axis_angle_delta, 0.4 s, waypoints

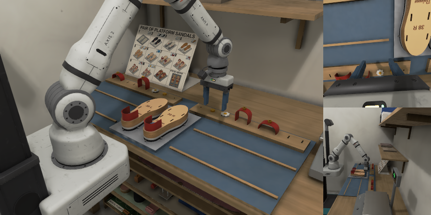R 544 -186 879, -1 0 -100, 4 100 0, 67. Base. Camera -320 -633 1390, 68 56 -48, 62 -78 -3

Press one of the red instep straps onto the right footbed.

position: 9.7 -7.8 -0.7; rotation: 0.01 -1.00 0.05 0.7
